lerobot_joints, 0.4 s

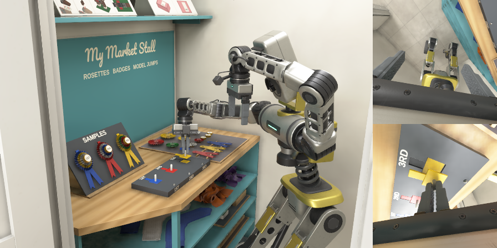R joints 65 67 -52 113 -84 94 139, 403 -260 936, 5 27 -96, -100 9 -3, 6. L joints 154 34 -110 100 143 -101 61, 314 135 1191, 0 0 -100, 0 -100 0, 110. Torso joints 347. Base. Camera 789 1346 1533, -23 -93 -27, -97 24 0
{"right_j1.pos": 64.6, "right_j2.pos": 66.5, "right_j3.pos": -52.2, "right_j4.pos": 113.0, "right_j5.pos": -84.3, "right_j6.pos": 93.8, "right_j7.pos": 139.2, "right_grip.pos": 6, "left_j1.pos": 154.2, "left_j2.pos": 34.3, "left_j3.pos": -110.3, "left_j4.pos": 99.7, "left_j5.pos": 143.5, "left_j6.pos": -101.1, "left_j7.pos": 61.1, "left_grip.pos": 100, "t1.pos": 346.9, "forward.pos": 0.0, "left.pos": 0.0, "turn_left.pos": 0.0}

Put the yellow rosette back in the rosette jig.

{"right_j1.pos": 59.9, "right_j2.pos": 71.7, "right_j3.pos": -52.0, "right_j4.pos": 116.7, "right_j5.pos": -86.9, "right_j6.pos": 85.6, "right_j7.pos": 136.3, "right_grip.pos": 0, "left_j1.pos": 154.2, "left_j2.pos": 34.3, "left_j3.pos": -110.3, "left_j4.pos": 99.7, "left_j5.pos": 143.5, "left_j6.pos": -101.1, "left_j7.pos": 61.1, "left_grip.pos": 100, "t1.pos": 347.0, "forward.pos": -0.2, "left.pos": 0.0, "turn_left.pos": 0.0}
